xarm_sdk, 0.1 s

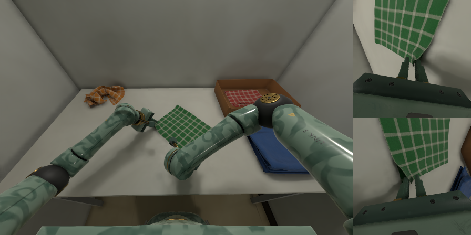R 374 -81 33, 45 -34 -82, 60 -56 56, 16. L 562 125 36, 43 -39 -81, -61 53 -58, 16. Base. Head 0 49. Camera 152 -1 552, 66 0 -75, 0 -100 0
right.set_servo_cartesian([373.5, -81.2, 33.1, 145.6, -2.8, 49.0])
right.set_gripper_position(123)
left.set_servo_cartesian([562.4, 125.1, 35.7, -144.3, -0.4, -131.4])
left.set_gripper_position(125)
base.move(0.0, 0.0, 0.0)
head.move(-0.1, 48.7)

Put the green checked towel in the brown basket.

right.set_servo_cartesian([360.0, -72.2, 43.8, 146.3, -2.8, 49.9])
right.set_gripper_position(146)
left.set_servo_cartesian([549.9, 135.1, 47.3, -145.4, -0.7, -130.4])
left.set_gripper_position(148)
base.move(0.1, 0.0, 0.0)
